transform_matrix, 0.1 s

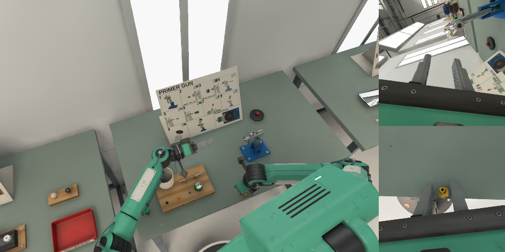R 326 -230 33, 9 0 -100, 0 -100 0, 29. L 525 -165 237, -21 -98 0, 48 -10 -87, 38. Base. Camera 114 189 1180, 46 -29 -84, -55 -84 -1
right matrix: 0.996 0.002 0.086 0.326 0.001 -1.000 0.003 -0.230 0.086 -0.003 -0.996 0.033; gripper: 0.029
left matrix: -0.850 0.482 -0.213 0.525 0.186 -0.104 -0.977 -0.165 -0.493 -0.870 -0.001 0.237; gripper: 0.038
base: 0.000 0.000 0.000

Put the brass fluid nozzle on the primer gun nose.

right matrix: 0.996 0.008 0.084 0.327 0.008 -1.000 0.004 -0.230 0.084 -0.004 -0.996 0.029
left matrix: -0.849 0.483 -0.213 0.525 0.185 -0.105 -0.977 -0.165 -0.494 -0.869 -0.001 0.237
base: 0.000 0.000 0.001
